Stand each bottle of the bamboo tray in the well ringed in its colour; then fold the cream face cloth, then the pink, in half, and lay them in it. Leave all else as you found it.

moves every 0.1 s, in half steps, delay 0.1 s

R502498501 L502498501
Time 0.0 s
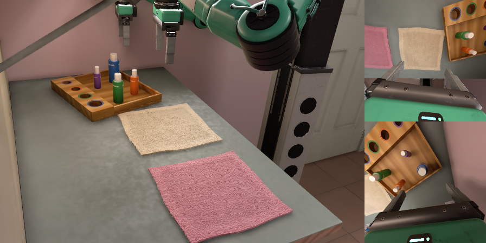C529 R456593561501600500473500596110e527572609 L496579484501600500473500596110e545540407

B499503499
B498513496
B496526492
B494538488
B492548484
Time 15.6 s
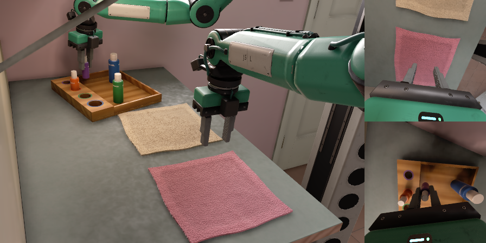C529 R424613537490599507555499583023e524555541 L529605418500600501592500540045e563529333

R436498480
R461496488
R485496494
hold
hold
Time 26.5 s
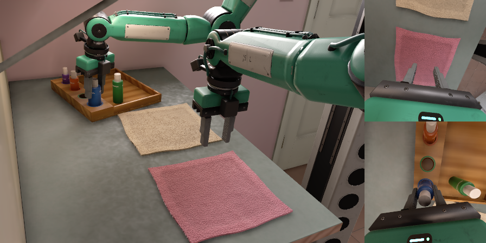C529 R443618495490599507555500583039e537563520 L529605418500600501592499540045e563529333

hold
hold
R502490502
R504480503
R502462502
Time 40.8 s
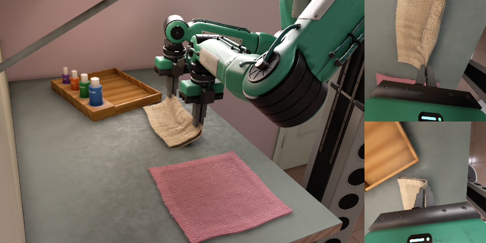C529 R503621509500600501591500541005e594575521 L522620463500600501591500541005e545551373

R536542516 L536542516
R528534513e526500516 L527532510
R517518507 L517518507
L508506503
hold
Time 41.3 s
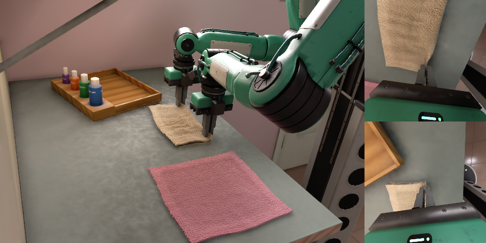C529 R511630512500600501591500541005e603575525 L530630466499600501591500541005e549555377

R502502500
R504502501500502500510 L502500500500500500510
R511502506500502500508 L512500504500500500508
R519500509500500500515 L521500507500500500514
R525494510 L526494512
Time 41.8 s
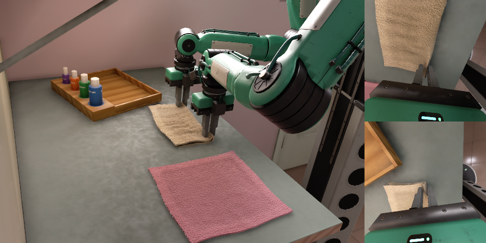C529 R512631513500600501591500541016e604575525 L532630467500600501591500541013e549555377

R527484510500500500513 L524484512500500500526
R517460507 L517460507
R509440493500500500503 L507440493500500500503
R504446460 L504448458
R505468426e493498469 L506470424
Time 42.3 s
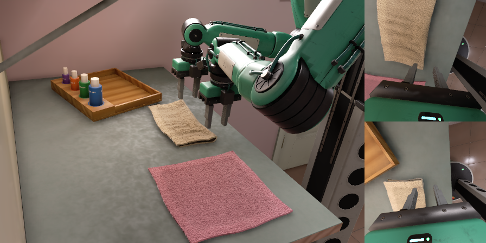C529 R516622513499600500591500541043e608574525 L536621467499600501591500541043e549555376

R507484400e484500483 L510486398
R509492392e480502485 L509492390
R509496390e476504488 L509496388
R509496392e470504487 L509496390
R509496392498500500500e461504488 L509496390498502500500
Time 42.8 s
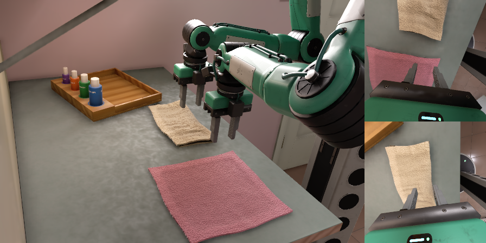C529 R518619486500600501591500541043e605574519 L538618440500600501591500541043e556546353

R509496390e450506496 L509496390
R509496392e445504491 L509496390
R509496392498502500503e439502487 L509494390500500500503
R509494392e429502485 L509494390
R507494400e421500490 L510496396
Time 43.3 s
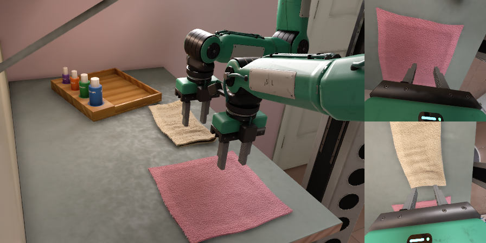C529 R520618457500600501592500540046e592575516 L539617410500600501592500540046e570530331

R506496438e425500511 L506496436
Re432500534
R502500502e436500547 L501498504
R500500500e435496539 L502498498
R504498464e441492499 L506498462
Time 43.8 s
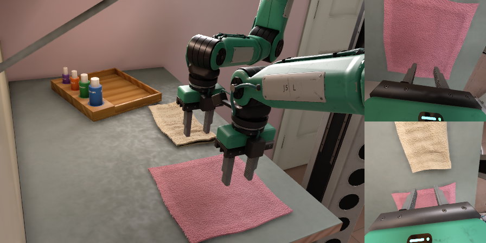C529 R521618446500600501592500540046e574575521 L540617399500600501592500540046e577521323

R506496432e462488456 L507498428
R506494432e482488447 L507498430
R507496457 L505496456
R502498484 L502496484
R500498500
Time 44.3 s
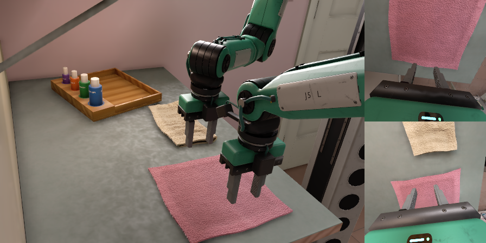C529 R522617433500600501592500540046e565573515 L541616385500600501592500540046e584513318

hold
hold
hold
hold
R502508502 L506508503
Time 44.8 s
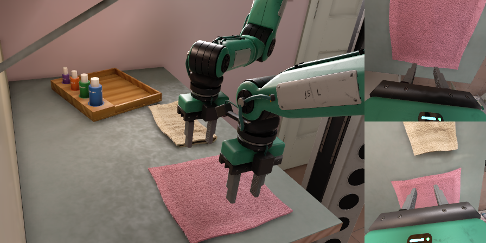C529 R521617433500600500592500540046e565573514 L541616385500600501592500540046e584513318

R504522503500498500500 L508520503498498500500
R506540499500496500500 L510538504500496500500
R507550497500494500500 L512550504500496500500
R507546497 L512548504
R504536499 L508536503500498500500
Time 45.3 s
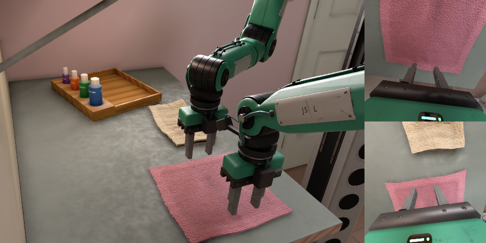C529 R522626432500600501590500543046e566573514 L543625386500600501591500542046e583517320

R502528500 L504528503
R502524502 L502524502
R502520502e494500501 L504520503
R502518502 L502516500e491506505
L502510502
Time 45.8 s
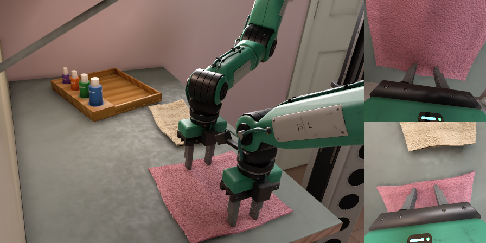C529 R522633432500600501590500543046e566573514 L543633386500600501590500543046e582521322

R502510502
hold
hold
R502510502500500500490 L502504500500500500490
R502508502500500500490 L502504500500500500490
R501506504500500500490 L502502502500500500490
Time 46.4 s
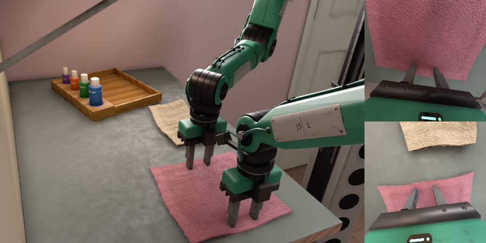C529 R522633432500600500590500543037e566573513 L543633386500600501590500543046e582521322

R501506504500500500490
R501506504500500500490
R501508504500500500490 L502504500500500500490
R501506504500500500490 L502504500500500500490
R501506504500500500490 L502502500500500500490
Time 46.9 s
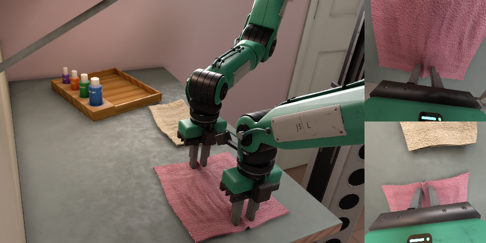C529 R522633432500600500590500543014e566573514 L543633386500600501590500543027e582521322

R501506504500500500493 L502502500500500500490
R501506504500500500495 L502502500498500500491
L502502500498500500491
L502502500500500500495
L502502500500500500495
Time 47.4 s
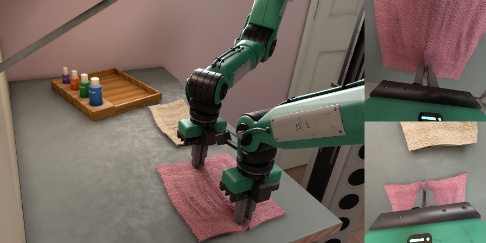C529 R522633432500600500590500543005e566573514 L543633386500600501590500543005e582521322

R503506505502500500490
R501504504 L502500502
R497494504 L498490502
R493478503 L494476501500500500490
R486454502 L484452502
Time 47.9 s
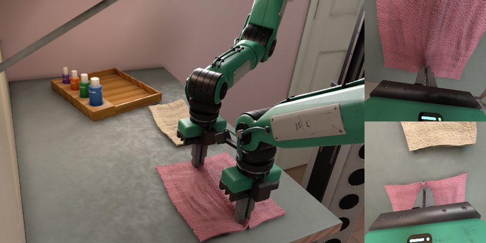C529 R522632432500600501590500543004e566573514 L543631386500600501590500543004e582521322

R478432499 L475432502
R472424498e469490489 L469424503
R466424499e450486496 L463426502
R458428499500502500500e436480498 L455428501
R450432498e441476491 L447432500
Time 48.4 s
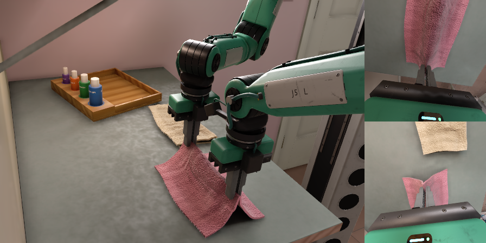C529 R514615431500600501590500543004e559571512 L535614386500600501590500543004e581514319

R444440497e441474487 L438440496500502500500
R440450497500502500500e432470494 L434452496
R441476501e440472497 L438478498500502500500
R453504505500502500500e464482498 L451504505500504502500
R490526513498502500500 L488524512
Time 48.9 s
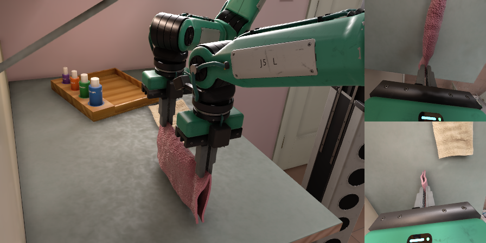C529 R499604430500600501591500541004e543564511 L518603385500600501591499541004e574510319

R527534520 L528534518
R553536524 L551536524
R557536525 L557536525
R555536525 L555536525
R553538526 L553538524
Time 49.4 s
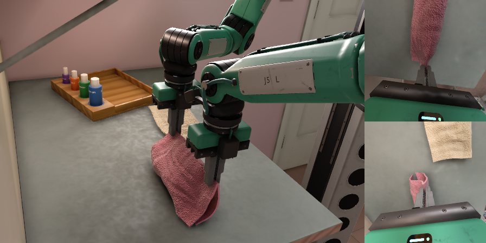C529 R507613435500600500591500541004e549568517 L527612390499600501591500541004e574515321

R549540524e530514529 L549540524
R547542523 L547542523
R545546521 L545544521e500524512
R544548519 L543546521
R538544518 L538542518
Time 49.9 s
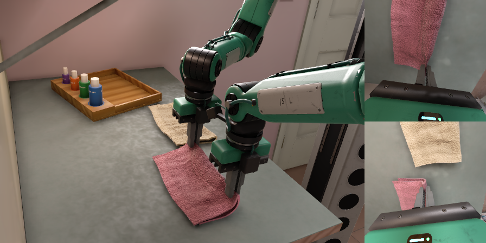C529 R520624441500600500591500541004e558572524 L539624395499600501591500541004e577521324

R530534515 L530534515
R517518509 L517518509
hold
hold
hold
R509500507500500500510 L511500506500500500510
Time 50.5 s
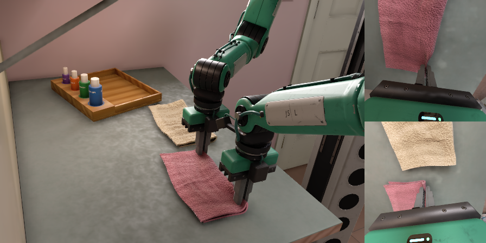C529 R525630443500600500591500541004e563574528 L544630398499600501591500541004e578526326

R519498511500500500524 L521498509500500500524
R526496514 L528496512
R526486512500500500511 L526486512498500500512
R517462511e498498510 L517462511
R504438513500500500503e490496511 L504440515
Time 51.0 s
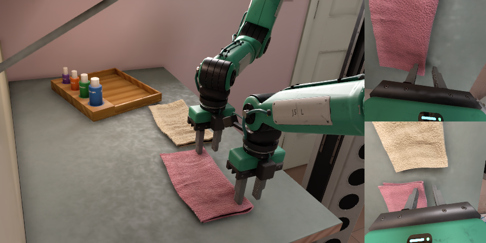C529 R529629445500600500591500541040e566575530 L548629399499600500591500541040e580526325

R492446539e491498531 L492446539
R485468573e495500558 L485468573
R479486598e498496579 L479484596
R473492607e501490587 L476490606500500500503
R475494609e502486589 L475494607
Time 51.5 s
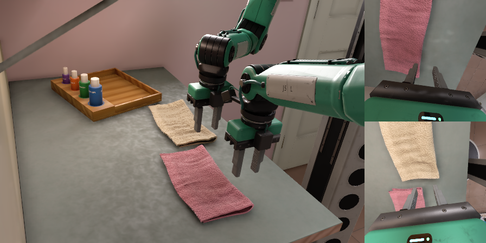C529 R527619455500600500591500541043e565574542 L547619410500600500591500541040e573530330

R475496609e502484589 L475496607
R475496609e504478590 L475496607
R475496609e504474590 L477494608
R475494609e507468588 L477494608
R477496608e507466584 L478494606
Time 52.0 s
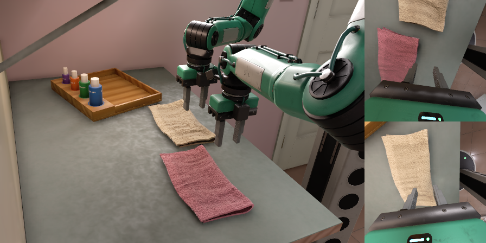C529 R519618487500600500591500541043e566569567 L539617441500600500591500540043e558545351

R476496602e506464578 L476494600
R480496590e506466568 L480496588
R486496565 L486496565
R492496539 L492496539
R497496518 L498498516
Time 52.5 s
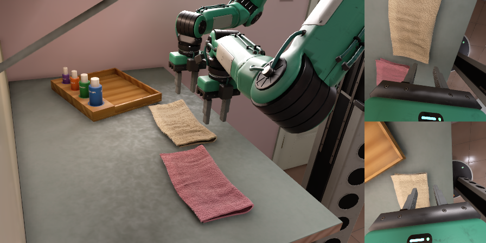C529 R514617512500600500591500541043e569560586 L533616465500600500591500541043e548553373

R501498504
hold
hold
hold
hold
hold
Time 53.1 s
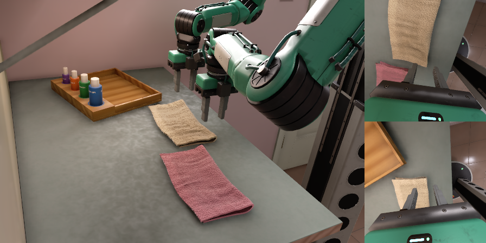C529 R513617514500600500591500541043e569559588 L533616467500600500591500540043e547553375

hold
R503498496 L503500496
hold
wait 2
R502508500 L502508500500498500500
R502520500 L502520502
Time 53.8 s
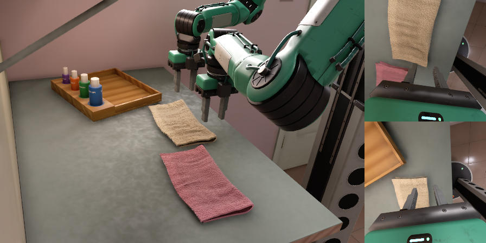C529 R513617514500600500591500541043e569559587 L533617467500600500591500541043e547553375

R502536502 L501536504
R500546502 L501546504
R502544502500498500500 L503544505
R502534500 L502534502
R502526500 L500526500
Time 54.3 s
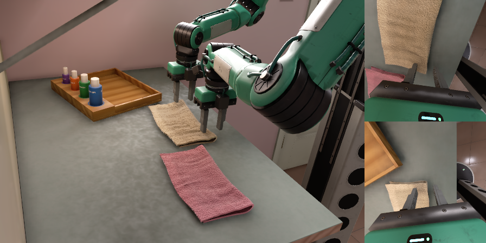C529 R513627514501600500591499542043e570561586 L533627468500600500591500541043e550556377

R502522498 L502524498
R500520498 L502520498e500500502
R500516498 L502516498
R502510500 L500510498
L502506498
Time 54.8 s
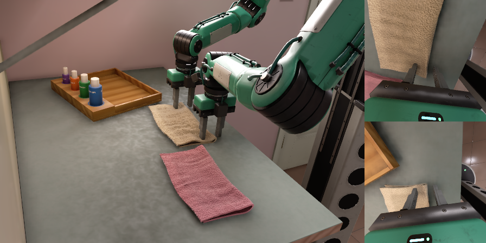C529 R513632514500600500591500542042e571562584 L533632468499600500591500541043e550557379

hold
hold
R502506500502500500489 L502504498500500498488
R502506500502500500475 L502502498500500498475
hold
R506504501501500496490 L506502499502500498484
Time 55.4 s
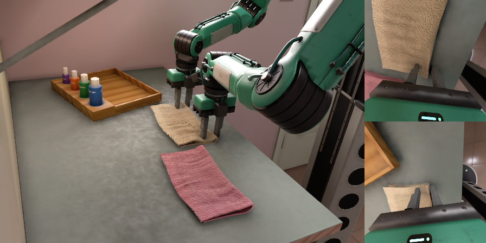C529 R512633514499600500591501542019e571562584 L532632468499600500591501541023e550557379

R506502501500500498490
R504502503500500498494 L502504498
R504502503502500498495
Re491496503 L502502500
hold
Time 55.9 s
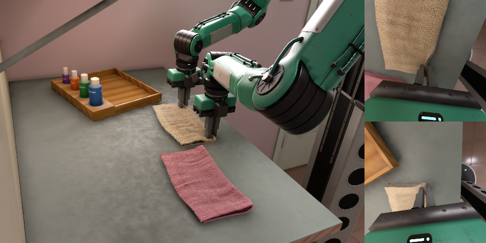C529 R513632514500600500591500542006e571562584 L533632468499600501591500541008e550557378

R502502502500500500500
hold
hold
hold
hold
R498490500 L498490498
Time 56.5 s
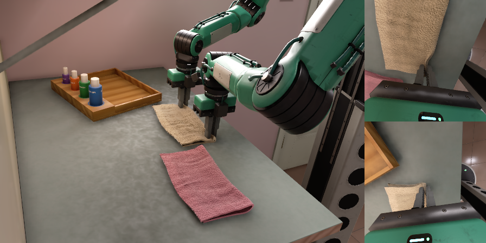C529 R513632514500600500591500542006e571561585 L533632468500600501591500541008e550557378

R492476499 L492476497
R486454496500500500490 L484454498
R483434491 L480434497
R479424491502500500500 L476424496
R473424492504500501500 L472424496504500503500
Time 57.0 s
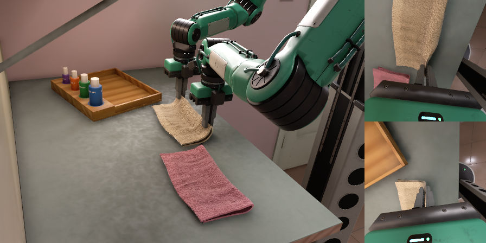C529 R510622513500600500591500542004e568561585 L529621468500600501591500541006e548554377

R463428492510500502500 L460426496509500505500
R452432495514500504500e437496476 L450432496517500509500e479468468
R440436497519502505500 L438436498524500512500
R431440499525502506500 L429440499530500513500
R423446502525500506500 L424448504530500513500
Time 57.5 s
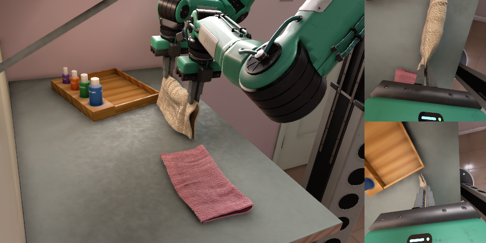C529 R496604512497599512591498541004e555560581 L516603467493599515591500542006e543547370

R418456508523496506500 L422456510526498514500
R408470516517492505500 L420470522522494514500
R401482525515490506500e433466486 L418484532517490511500
R398490529511488506500e437464490 L417492540515488508500
R396492530511486506500e441464487 L415494541515486508500
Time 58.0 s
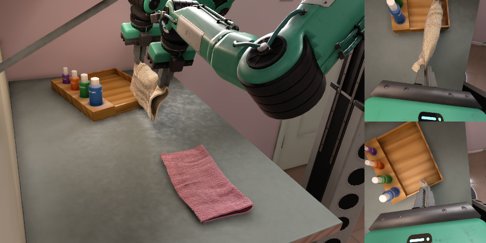C529 R472596516491595529589494545004e536554572 L494595472481592534589501546006e541544367

R396494528512486504500e444466483 L415494539513486508500
R396494528511486506500 L417494538513486508500
R398494531509484505500 L421496542511486508500
R402496533508484503500 L424498549509484507500
R409502539504484503500 L431502556505482505500
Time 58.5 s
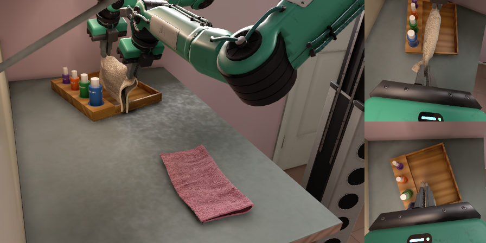C529 R444595524484592537583492556004e522545568 L471594484471586541582500557006e535545379

R417510542502482502500 L438510559504482503500
R421518540500488502500 L437518551
R426524533e464474470 L433526540
R443530530500498502500 L443530530500498500500
R463534529 L463532529
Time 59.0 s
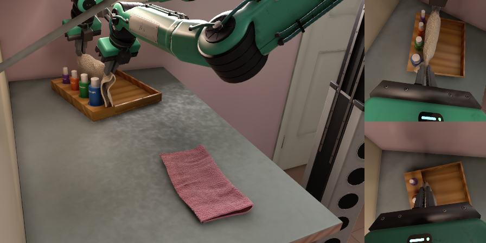C529 R422600535480591536577492563004e513538564 L453599497466585540576500564006e528544398

R497536532 L497536530
R525534534 L525536534
R541536535 L541536535
R545534533 L545534535500500502500e514514526
R545536535 L545536533
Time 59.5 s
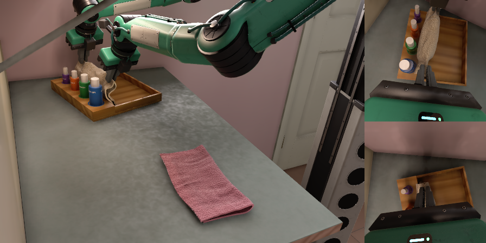C529 R424610544479591536577493563004e515540566 L455608506466585540576500565006e529546410

R543536533 L543536533
R544538531 L543538533
R542540531 L542542531
R538544530 L540544530
R536546528 L536546528
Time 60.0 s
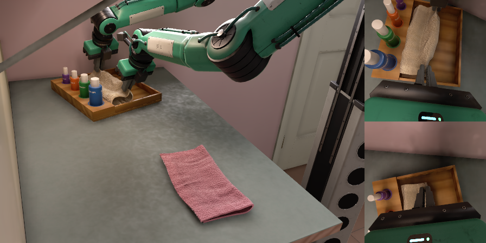C529 R435620552479591536577493563004e525544575 L466620515466585540576500565006e535551416

R531540523 L531540521
R524530518 L526530516
R515516508 L515516508
L506504503
hold
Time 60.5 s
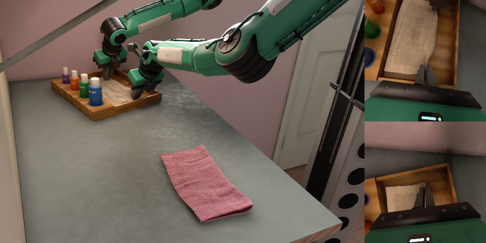C529 R441629557479591536577493563004e530547578 L472628520466585540576500565006e539554423

hold
R509500505500500500510 L510500504500500500508
R518498513500500500527e506494515 L517498511500500500525
R522488516e508490524 L522488516
R518474513500500500514 L518476513500500500512
R509450505 L511450506
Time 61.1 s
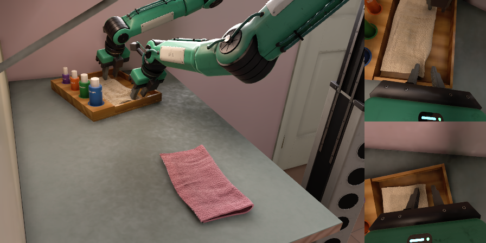C529 R443628560479591536577493563031e532546582 L474627522466585540576500565031e540554424

R499426496 L499426494e478486474
R482412483 L485414481e467478467
R470412473 L472414469
R469418463 L472418459
R478426456498500498500 L479426450498502498500
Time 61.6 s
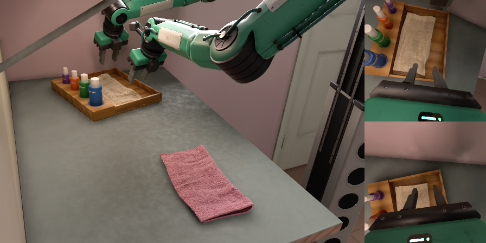C529 R441610558479591536577493563041e530541586 L472609520466585540576500565041e535551416

R505444444494502497500 L502444438493504495500
R531464432490506496500e490504484 L526464425489504492500
R555484419489508494500e501514482 L546484412487506490500
R568492411489508492500e508522477 L557494404486508488500
R575500408487508492500e512530474 L564502401484508487500
